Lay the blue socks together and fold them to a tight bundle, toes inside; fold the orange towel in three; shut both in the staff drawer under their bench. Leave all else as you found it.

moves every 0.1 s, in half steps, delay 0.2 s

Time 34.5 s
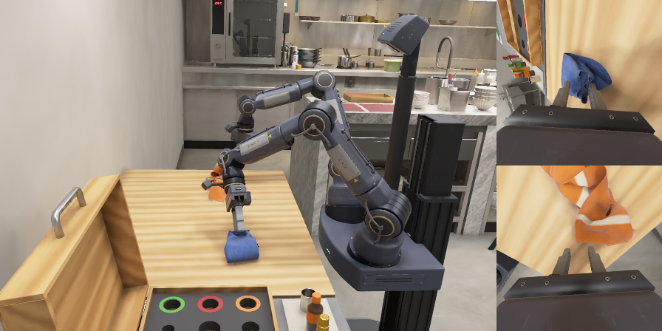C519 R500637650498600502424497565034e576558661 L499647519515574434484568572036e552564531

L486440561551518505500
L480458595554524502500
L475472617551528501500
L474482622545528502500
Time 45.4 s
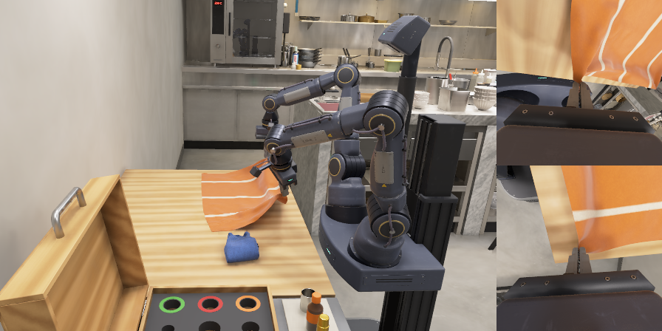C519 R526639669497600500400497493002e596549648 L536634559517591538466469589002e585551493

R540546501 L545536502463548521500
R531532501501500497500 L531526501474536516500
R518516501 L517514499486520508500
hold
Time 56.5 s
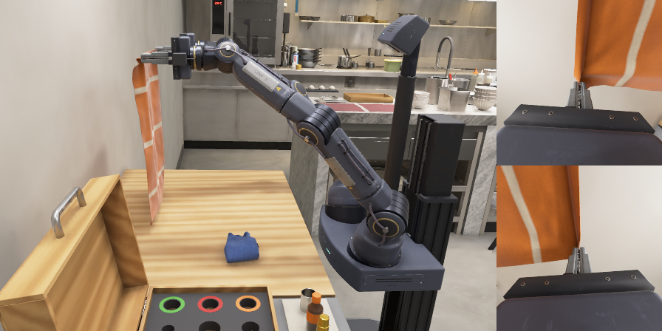C519 R423527608400503491497400500002e544566639 L429527540400504493504600500002e550564517

hold
hold
hold
hold
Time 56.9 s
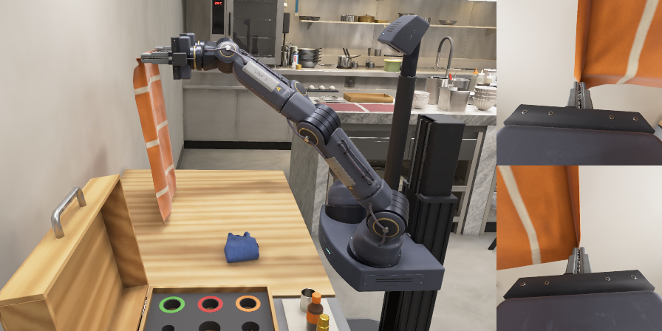C519 R423527608400503491497400500002e544566639 L429527540400504493504600500002e550564517

hold
hold
hold
hold
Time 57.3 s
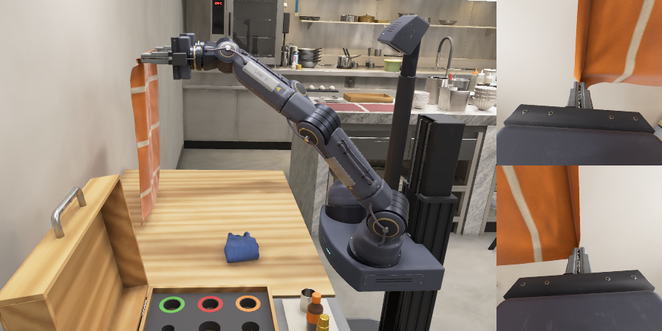C519 R423527608400503491497400500002e544566639 L429527540400504493504600500002e550564517

hold
hold
hold
hold
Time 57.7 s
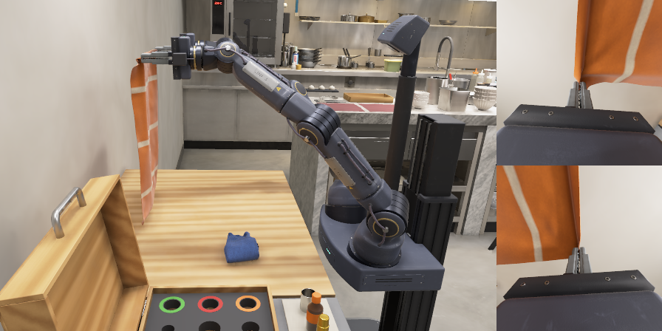C519 R423527608400503491497400500002e544566639 L429527540400504493504600500002e550564517

hold
hold
hold
hold
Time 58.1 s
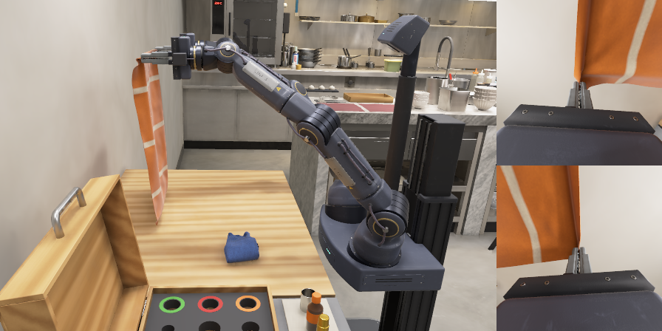C519 R423527608400503491497400500002e544566639 L429527540400504493504600500002e550564517

hold
R526512508503502492500 L525510493501498493500
R552524509503502483500 L553522496501498484500
R582528511503502477500 L584524497501498478500
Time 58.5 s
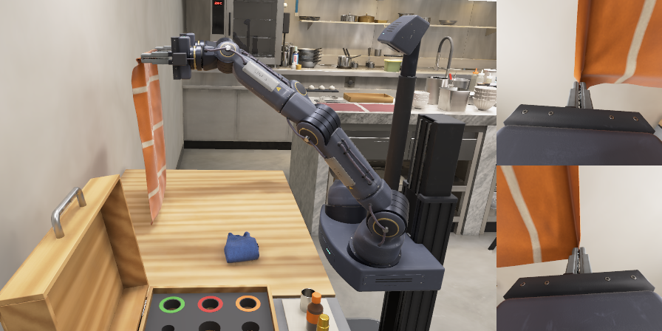C519 R424528608400504491496400500002e546565640 L429528540400504493504600500002e551563516

R594532512503502472500 L596528498503498472500
R601532513504502470500 L600530498502498471500
R601528513504502470500 L600526498502498471500
R602524512506504469500 L603522499502498471500e549482473
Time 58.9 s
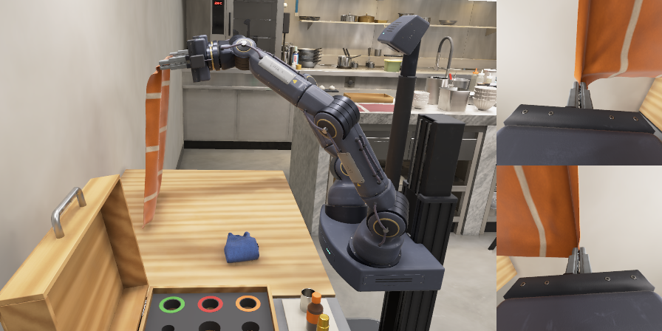C519 R438532609402517491483402499002e557559647 L444533541402518493518598502002e562556509

R607522513505504467500 L608518501502498471500
R609524512505502467500 L609522498501498469500
R610532514504502465500 L610528500502498466500
R614542514505502463500 L613540501503498463500
